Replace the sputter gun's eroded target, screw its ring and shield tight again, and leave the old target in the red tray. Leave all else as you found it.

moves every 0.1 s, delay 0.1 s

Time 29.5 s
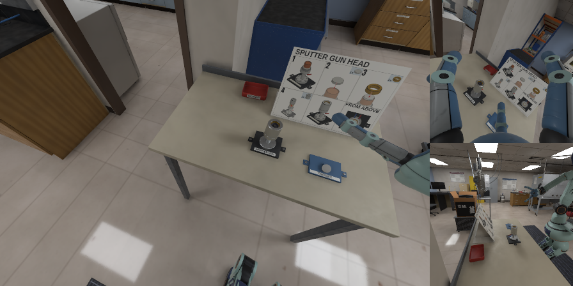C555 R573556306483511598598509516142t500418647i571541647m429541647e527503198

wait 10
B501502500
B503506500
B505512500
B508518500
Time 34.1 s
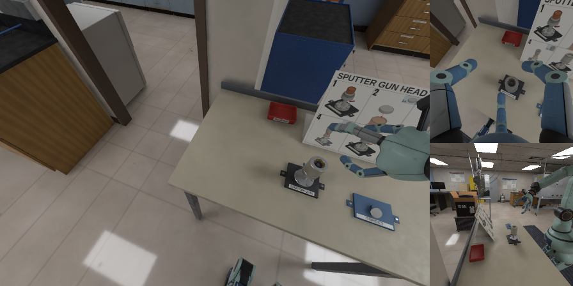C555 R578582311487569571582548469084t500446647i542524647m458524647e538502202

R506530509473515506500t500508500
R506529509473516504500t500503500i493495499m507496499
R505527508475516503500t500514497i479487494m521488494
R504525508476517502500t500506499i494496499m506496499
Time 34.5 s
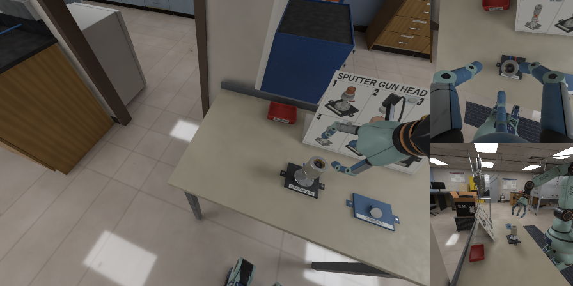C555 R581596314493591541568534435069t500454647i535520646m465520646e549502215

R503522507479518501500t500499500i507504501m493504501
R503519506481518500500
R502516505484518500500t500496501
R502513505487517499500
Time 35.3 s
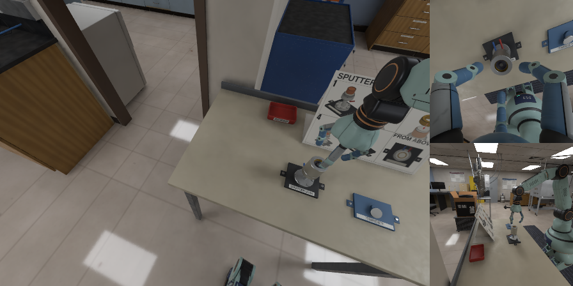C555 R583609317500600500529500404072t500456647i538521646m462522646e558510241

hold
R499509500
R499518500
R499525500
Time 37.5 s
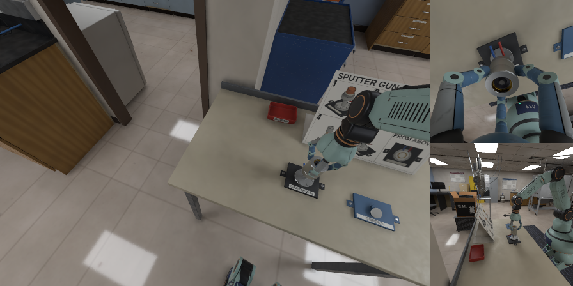C555 R583627317500600500531500405048t500469646i528517646m471516646e560514249

R500499499500482500500t500530485i463476476m539480476
R500499499501470500500i465475476
R500499499501455500500
R500499499500445500500i466474476m541483476
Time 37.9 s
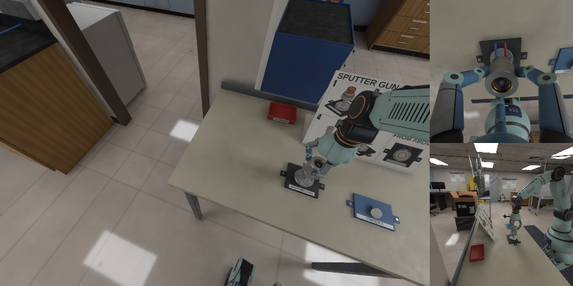C555 R583627317500600500571500429048t500469646i527518646m470514646e560514249

R500499500500442500500
R500499500500442500500
R500499500500441500500t500531484i463475475m540481475
R501499500501442500500
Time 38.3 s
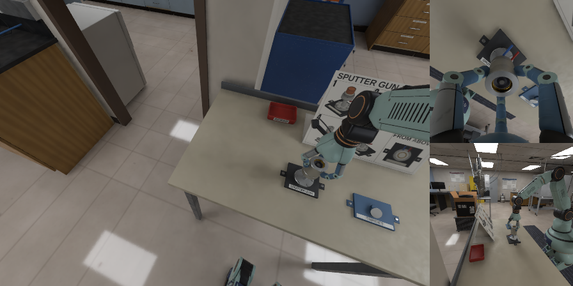C555 R583627317500600500600500499048t500469646i528517646m472516646e560514249

R501499501501443500500
R500499501500443500500
R500499501500442500500t500532483i462475473m541481474
R500499501500441500500
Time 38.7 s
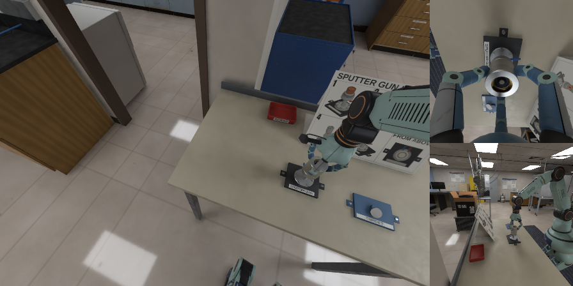C555 R583627317500600500565500576048t500469646i528517646m472516646e560514249

R500499501501442500500
R500499501501442500500
R500499501500442500500
R499499501500443500500t500533483i461474472m541480473
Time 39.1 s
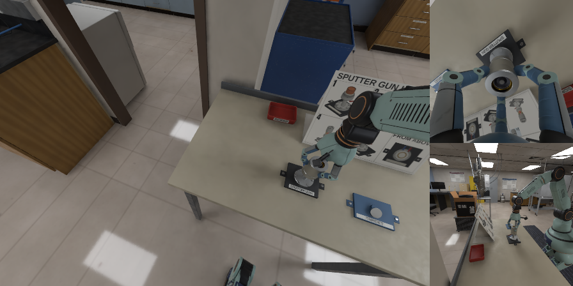C555 R583627317500600500483500599048t500469645i528517646m472516646e560514249

R499499501500442500500
R499499501500442500500
R499499501500442500500
R499499500500443500500
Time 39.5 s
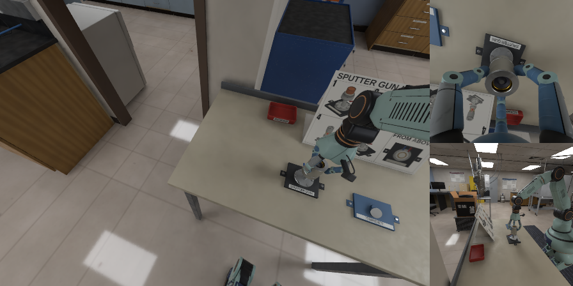C555 R583627317500600500413500549048t500468645i529516646m472516645e560514249

R499499500501443500500
R499499500501443500500
R499499500500442499500
R499499500500456499500
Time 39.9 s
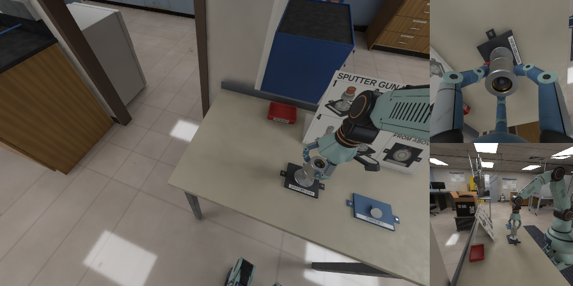C555 R583626317500600500406500465048t500469645i529516646m472516645e560514249

R499499499500479500500
R500499499
hold
hold
R500499499500501500500t500518494i477486490m523489490
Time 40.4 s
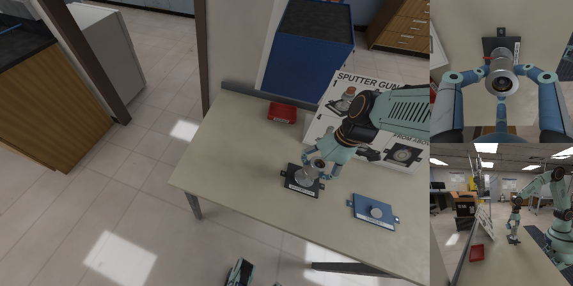C555 R583626317500600500421500439048t500468645i529516646m473516645e560514249

R499499499500503500500t500501500i499500500m501500500
R499499499500508500500t500498500i501501500m498501500
R500499499500517500500t500497500i503502500m497502500
R500500499500534500500t500495500i504503500m495503500
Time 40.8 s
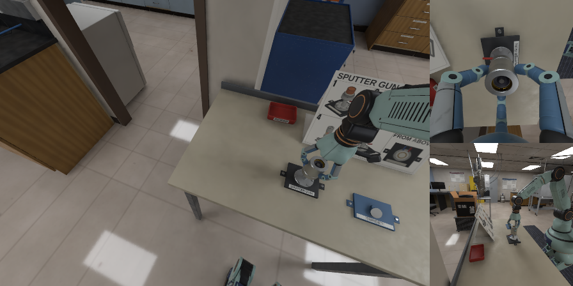C555 R583626317500600500415500447053t500465646i531517646m471517646e560514249

R500500500500550500500t500494500i504503500m495503500
R500500500500557500500t500496500i502502500
R500500500500559500500
R500500500500558500500m499500501
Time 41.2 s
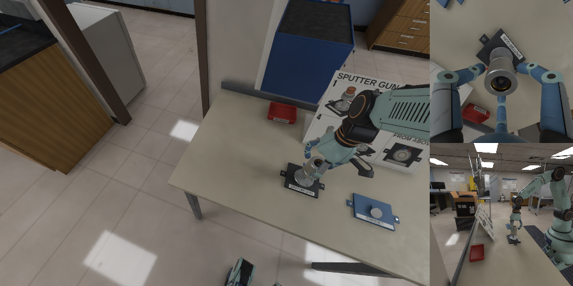C555 R583626317500600500402500519064t500460646i535520646m466520646e560514249

R500500500500559500500
R500500500500559501500
R500501500500558501500
R500501500500558500500
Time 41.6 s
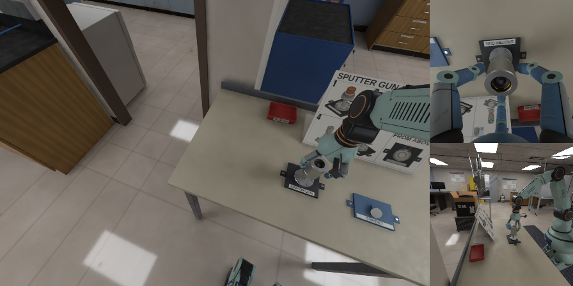C555 R583626317500600500453500588064t500460646i535520646m465520647e560514249

R500500500500560500500
R500499500500559500500
R500500500500559500500
R500500500500559500500
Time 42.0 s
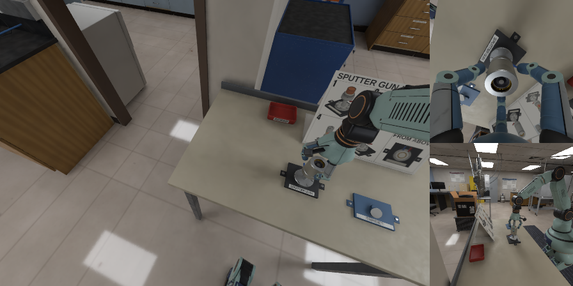C555 R583626317500600500540500592064t500460646i535520646m465520647e560514249

R500500500500558501500
R500500500500559501500
R500500500500558500500
R500500500500559500500
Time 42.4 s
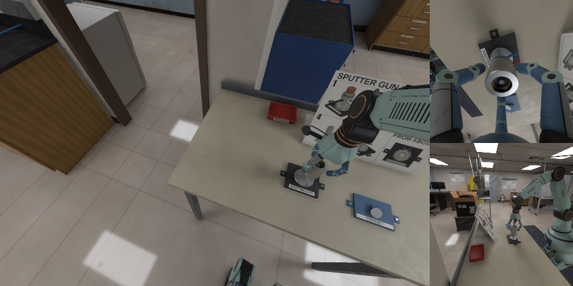C555 R583626317500600500596500527064t500460646i535520646m465520647e560514249

R500500500500560500500
R500500500500559500500
R500500500500559500500
R500500500500558500500
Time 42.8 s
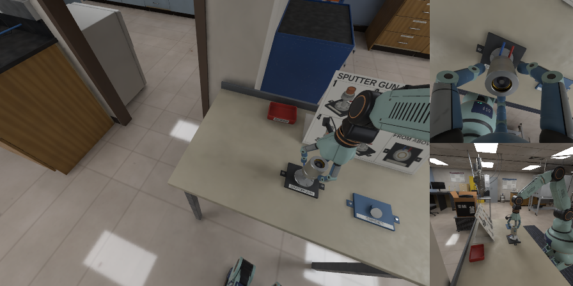C555 R583626317500600500581500441064t500460646i535520646m465520647e560514249

R500500500500554500500
R500500500500533500500
R500500500500511500500
R500500500500502500500
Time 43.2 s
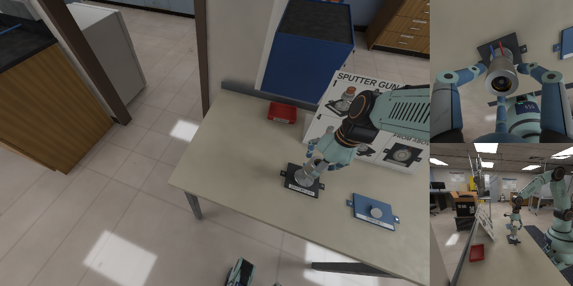C555 R583626317500600500530500405064t500460646i535520646m465520647e560514249

hold
Rt500505501i496498501m505497500
Rt500509501
R500500500500499500500t500504500i496498500m505497500
R500500500500498500500t500505500i495497500m505497500
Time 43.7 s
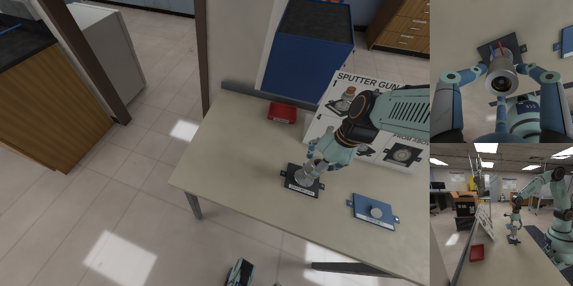C555 R583626317500600500530500405057t500464647i532519647m468518647e560514249

R500500500500496500500t500508497i491495497m509495497
R500500500500491500500t500522492i475485489m525486489
R500500500500483500500t500532485i462478477m538479477
R500500500500466500500i463478477
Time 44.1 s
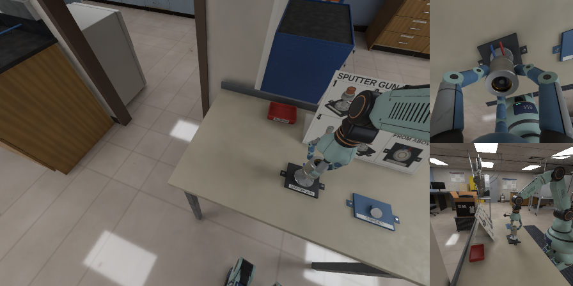C555 R583626317500600500537500407050t500468646i529517646m471516646e560514249

R500500500500450500500t500529487i466479480m535481480
R500499500500444500500t500526489i468480482m533482482
R501499500500442500500t500525489i469481483m531483483
R501499500501441500500t500524490i470481484m531484484
